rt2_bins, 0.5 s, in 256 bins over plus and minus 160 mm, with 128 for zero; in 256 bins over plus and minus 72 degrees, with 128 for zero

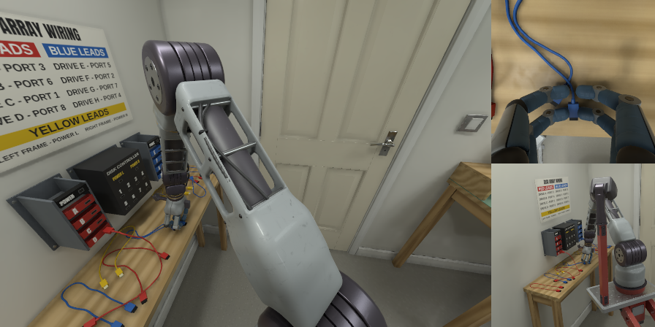R 840 24 828, 11 11 -99, 69 -73 0, 8, tips 19 -12 131, 18 12 131, -18 14 131, -18 -14 131. Base. Camera 277 132 1414, 65 -56 -51, -65 -76 0

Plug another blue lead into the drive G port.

0 128 127 126 126 129 128 240 128 128 128 128 128 128 128 127 127 128 130 127 128 128 128
